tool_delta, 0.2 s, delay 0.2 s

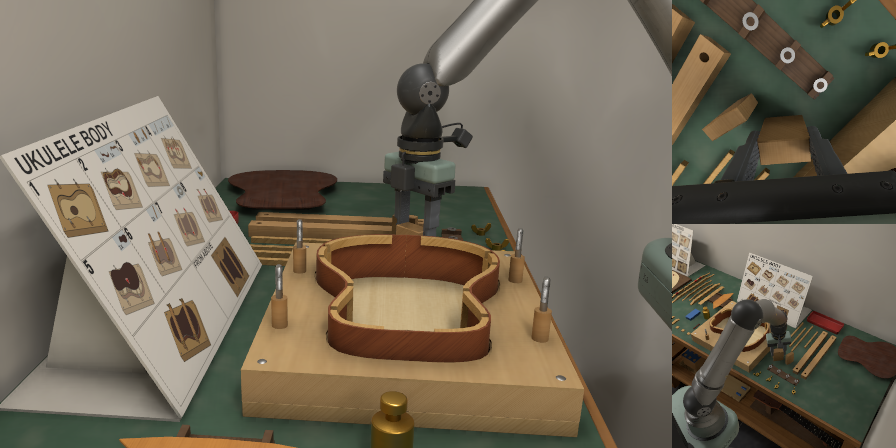R 131 343 1029, 0 100 0, 63 0 -78, 49. Base. Camera 398, 0 31 95, 100 -1 0

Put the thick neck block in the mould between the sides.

R499501443500500500490
